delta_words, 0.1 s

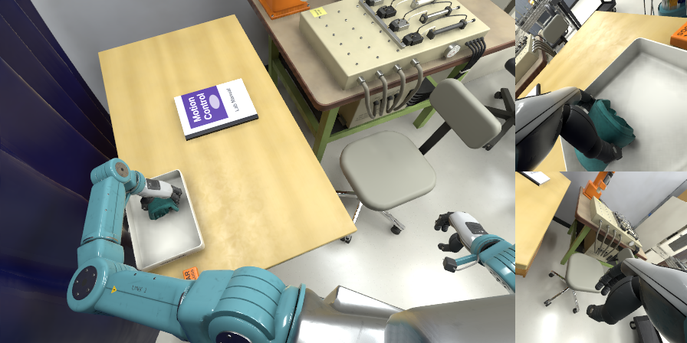R 440 728 179, 0 100 0, 19 0 98, 31, tips 15 24 124, 21 70 125, 4 70 125. L -330 831 313, -26 96 -9, -90 -27 -34, 72, tips 15 -3 124, 21 -90 125, 4 -90 125. Base. Camera 1616, -3 89 45, 100 3 0

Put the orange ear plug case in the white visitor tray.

R right 0 close 1t500500501i500499500 L up 2 tipaway 1 tipright 2 close 1t500499500i500500500m500499500 B500500500
